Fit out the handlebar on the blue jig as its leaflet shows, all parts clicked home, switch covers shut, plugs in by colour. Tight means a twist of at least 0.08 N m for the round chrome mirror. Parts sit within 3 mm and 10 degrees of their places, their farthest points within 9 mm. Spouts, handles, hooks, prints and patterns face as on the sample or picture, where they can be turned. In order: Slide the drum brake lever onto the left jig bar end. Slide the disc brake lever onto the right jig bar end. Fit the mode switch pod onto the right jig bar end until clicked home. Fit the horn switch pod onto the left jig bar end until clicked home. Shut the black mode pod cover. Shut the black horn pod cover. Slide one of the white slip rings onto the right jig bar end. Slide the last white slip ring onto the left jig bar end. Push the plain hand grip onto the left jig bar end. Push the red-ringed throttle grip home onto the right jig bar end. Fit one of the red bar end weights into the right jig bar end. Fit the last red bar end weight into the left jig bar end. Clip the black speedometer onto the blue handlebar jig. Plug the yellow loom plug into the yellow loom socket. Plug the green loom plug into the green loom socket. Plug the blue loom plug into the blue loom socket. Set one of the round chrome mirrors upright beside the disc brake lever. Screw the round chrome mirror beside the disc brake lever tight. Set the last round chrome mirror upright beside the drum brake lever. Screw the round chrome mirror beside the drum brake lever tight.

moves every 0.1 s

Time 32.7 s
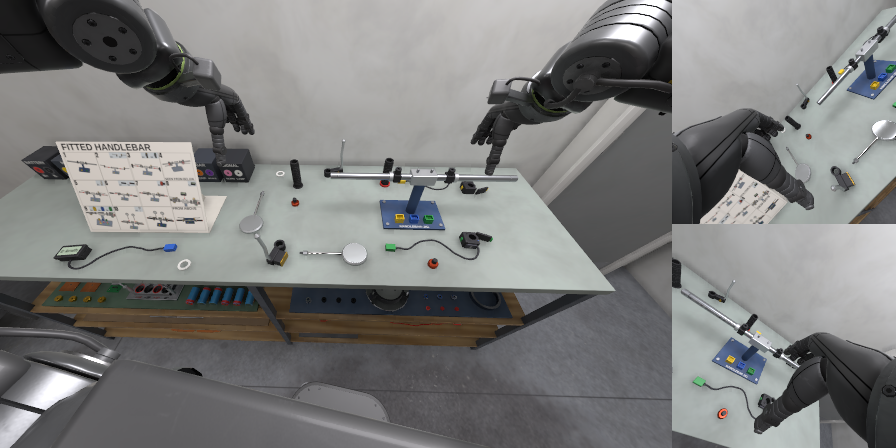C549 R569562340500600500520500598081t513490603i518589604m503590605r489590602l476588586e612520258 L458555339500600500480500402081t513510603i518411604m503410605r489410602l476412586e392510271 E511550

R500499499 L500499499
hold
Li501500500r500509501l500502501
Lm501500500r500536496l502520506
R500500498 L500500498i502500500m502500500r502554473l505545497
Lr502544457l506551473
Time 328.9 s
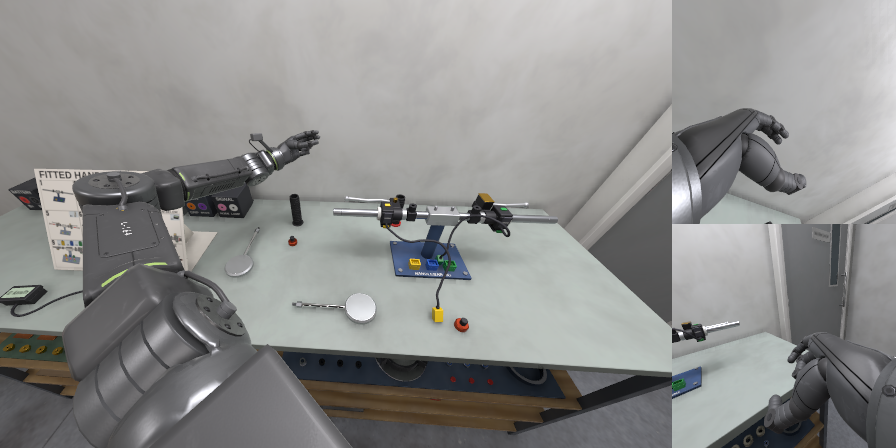C539 R628599265476563574584476548032t512509591i513569591m505536562r492534555l482532550e601568149 L490562417598481502501497400052t513493604i520428605m505428605r491466556l482467550e414558328 E543540

R498481492494497477500 L568514502500497515500
R498482492494497477500 L568513503500496515500
R497482492494496476500 L568512503500496515500
R497482492494496476500 L566512502501496514500
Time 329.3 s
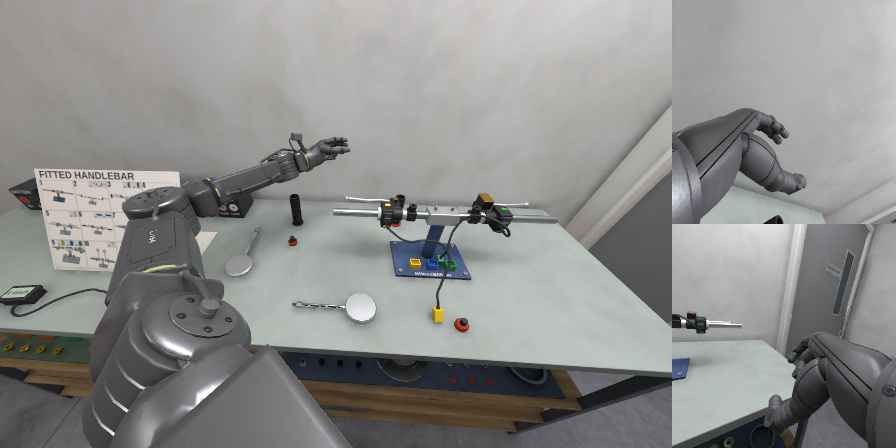C539 R628593262492573568573458554032t512509591i513569591m505536562r492534555l482532550e600559147 L512568418600498506505497400052t513493604i520428605m505428605r491466556l482467550e424568334 E543540

R498482492493497476500e496477496 L562514501501497514500e540494523
R498482491493497476500e495481496 L552521500501498513500e535499518
R497483491494497476500e494482496 L540528499500498512500e530507513
R497483491494497477500e494482496 L524533499500498509500e520513507
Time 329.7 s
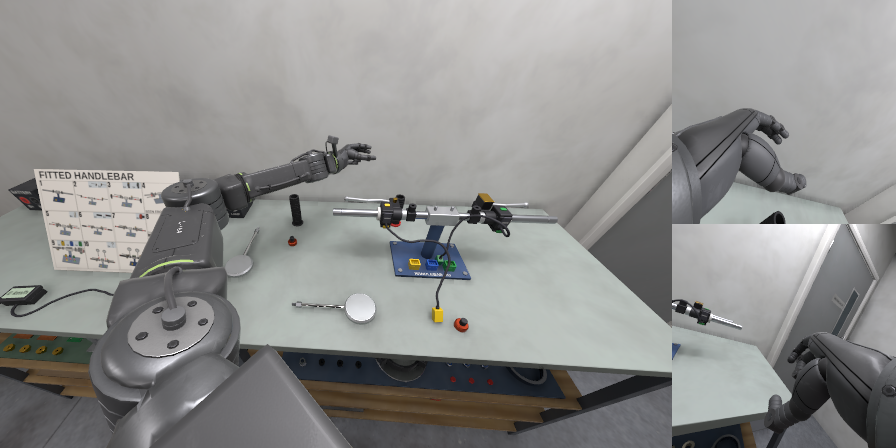C539 R628587260512578561557444560032t512509591i513569591m505536562r492534555l482532550e598552146 L530575419599512509509499400052t513493604i520428605m505428605r491466556l482467550e435567340 E543540

R497483492494497477500 L511534498500499506500
R498485493495498480500 L503524499
R497488494496498484500 L500513499
R499492496497499490500
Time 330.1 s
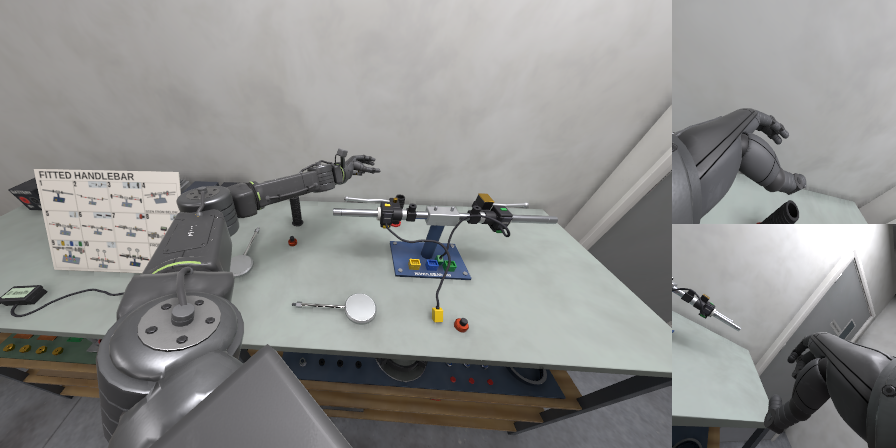C540 R628582258529577557541437566032t512509591i513569591m505536562r492534555l482532550e596546145 L533584419598517509510499400052t513493604i520428605m505428605r491466556l482467550e438572340 E543540

R499496497
hold
hold
hold
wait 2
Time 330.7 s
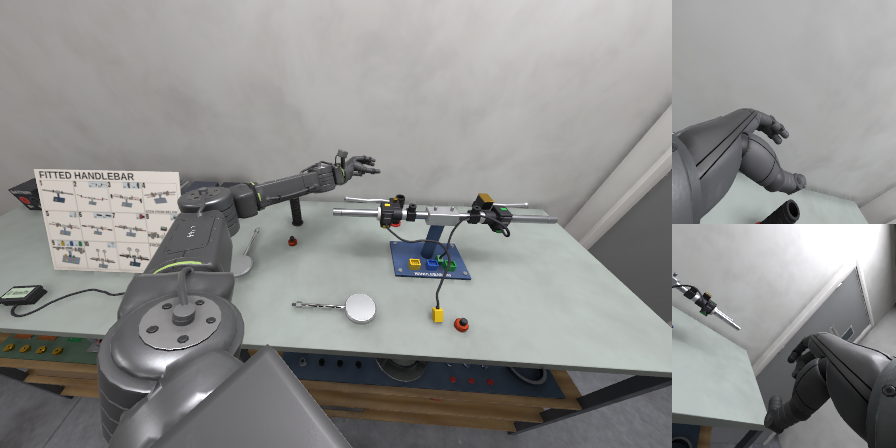C539 R628581257532577556538436567032t512509591i513569591m505536562r492534555l482532550e596545144 L533584419598517509510499400052t513493604i520428605m505428605r491466556l482467550e438572341 E543540

B502497506
B505492516
L500500499 B510485529
B514479540
